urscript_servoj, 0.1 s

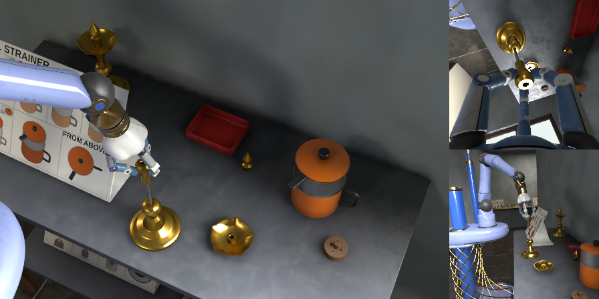R joints 44 7 3 118 -2 41 5, 379 -279 259, 17 -17 -97, 70 -67 25, 26, tips 0 -21 146, 18 10 146, -18 10 146. Torso joints 587. Base. Camera -218 -765 1296, 54 27 -79, 44 -90 -1
servoj([0.7643, 0.1171, 0.0607, 2.0593, -0.0398, 0.7186, 0.0838])
rq_move(208)
set_thumb([0.000, -0.021, 0.146])
set_index([0.018, 0.010, 0.146])
set_middle([-0.018, 0.010, 0.146])
set_torso([0.587])
set_base([0.000, 0.000, 0.0000])

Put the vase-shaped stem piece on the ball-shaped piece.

servoj([0.7618, 0.1336, 0.0589, 2.0796, -0.0428, 0.6816, 0.0874])
rq_move(234)
set_thumb([0.000, -0.007, 0.140])
set_index([0.000, 0.000, 0.136])
set_middle([-0.001, 0.001, 0.137])
